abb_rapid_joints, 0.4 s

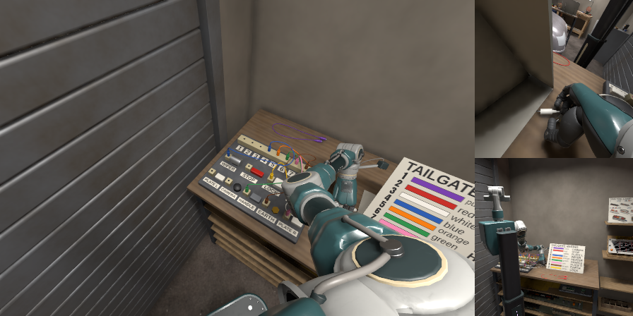R joints 40 18 87 51 -72 -102 160, 238 -560 861, -23 -23 -95, -68 73 -1, 14, tips 17 27 106, 18 68 108, 6 44 74, -10 40 66, -21 39 60. Torso joints 880. Base. Head -25 52. Camera 121 -37 1594, 56 -26 -79, -42 -91 0
MoveAbsJ [40.3,17.8,86.9,51.1,-71.5,-101.9,160.4], vmax, fine, tool0;
g_MoveTo 14.0;
Set_thumb [17.3,26.7,106.0];
Set_index [17.6,67.9,107.9];
Set_middle [6.5,43.5,74.2];
Set_ring [-9.6,40.3,65.7];
Set_little [-21.1,38.8,59.6];
Set_torso [879.7];
Set_base [0.0,0.0,0.0];
Set_head [-25.0,51.9];

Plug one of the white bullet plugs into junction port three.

MoveAbsJ [38.8,20.8,89.8,47.3,-68.6,-100.3,158.6], vmax, fine, tool0;
g_MoveTo 14.2;
Set_thumb [17.2,26.5,106.0];
Set_middle [6.5,43.5,74.0];
Set_ring [-9.7,40.3,65.3];
Set_little [-20.9,38.7,59.6];
